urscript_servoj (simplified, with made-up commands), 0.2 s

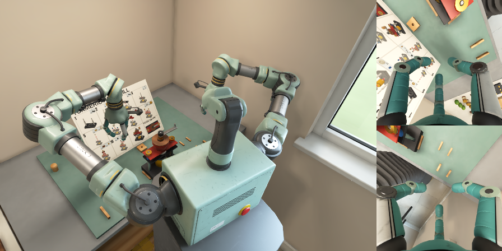R joints 107 61 -93 112 -106 110 -87, 427 -285 246, -4 18 -98, 23 -96 -19, 55, tips 0 -36 136, 30 18 137, -31 18 137. L joints 114 31 -108 102 -100 97 -137, 488 137 236, 0 -1 -100, -99 -11 0, 40, tips 0 28 146, 24 -14 146, -24 -14 147. Torso joints 378. Base. Camera -292 333 986, 61 -43 -67, -52 -85 6
right: servoj([1.8630, 1.0687, -1.6307, 1.9483, -1.8458, 1.9196, -1.5255])
right: rq_move(156)
right: set_thumb([0.000, -0.036, 0.136])
right: set_index([0.030, 0.018, 0.137])
right: set_middle([-0.031, 0.018, 0.137])
left: servoj([1.9914, 0.5398, -1.8901, 1.7731, -1.7472, 1.6865, -2.3992])
left: rq_move(184)
left: set_thumb([0.000, 0.028, 0.146])
left: set_index([0.024, -0.014, 0.146])
left: set_middle([-0.024, -0.014, 0.147])
set_torso([0.378])
set_base([0.000, 0.000, 0.0000])

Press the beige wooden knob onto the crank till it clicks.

right: servoj([2.0024, 1.0515, -1.7318, 1.8658, -1.9793, 2.0823, -1.6902])
right: set_thumb([0.000, -0.036, 0.137])
right: set_index([0.031, 0.018, 0.137])
left: servoj([1.9692, 0.6400, -1.9524, 1.6588, -1.7763, 1.6892, -2.4058])
set_base([0.000, 0.000, -0.0002])
